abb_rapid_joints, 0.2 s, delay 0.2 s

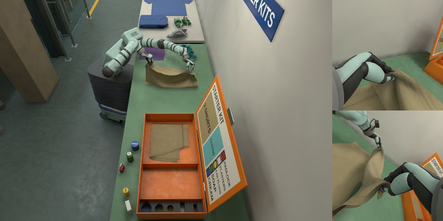R joints 152 86 -75 114 -122 109 -157, 544 -195 237, 14 1 -99, 99 7 14, 0, tips 13 31 104, 18 41 105, 3 39 106. L joints 127 30 -74 35 118 -41 68, 838 -67 155, 10 -86 -50, -99 -12 0, 0, tips 12 -31 105, 18 -42 106, 4 -42 104. Torso joints 32. Base. Camera 1182 -1460 1238, -25 62 -74, 93 37 0
T_ROB_R: MoveAbsJ [151.9,85.9,-75.1,113.7,-121.8,108.9,-157.1], vmax, fine, tool0;
T_ROB_R: g_MoveTo 0.0;
T_ROB_R: Set_thumb [13.1,30.7,104.5];
T_ROB_R: Set_index [18.2,40.9,105.1];
T_ROB_R: Set_middle [3.2,39.4,105.9];
T_ROB_L: MoveAbsJ [126.9,29.7,-74.1,35.3,117.7,-40.5,67.6], vmax, fine, tool0;
T_ROB_L: g_MoveTo 0.0;
T_ROB_L: Set_thumb [12.1,-30.9,105.3];
T_ROB_L: Set_index [18.3,-42.3,105.6];
T_ROB_L: Set_middle [3.8,-42.4,104.3];
Set_torso [32.1];
Set_base [0.0,0.0,0.0];

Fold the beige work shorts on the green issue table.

T_ROB_R: MoveAbsJ [148.7,85.2,-75.2,118.4,-122.3,106.6,-153.8], vmax, fine, tool0;
T_ROB_R: Set_thumb [19.4,71.9,77.6];
T_ROB_R: Set_index [12.8,11.9,85.8];
T_ROB_R: Set_middle [5.3,23.2,95.1];
T_ROB_L: MoveAbsJ [126.9,32.9,-79.6,42.4,111.8,-36.7,76.9], vmax, fine, tool0;
T_ROB_L: Set_thumb [19.6,-74.9,76.4];
T_ROB_L: Set_index [13.0,-12.2,86.5];
T_ROB_L: Set_middle [4.4,-30.9,96.6];
Set_base [0.0,-0.1,0.0];
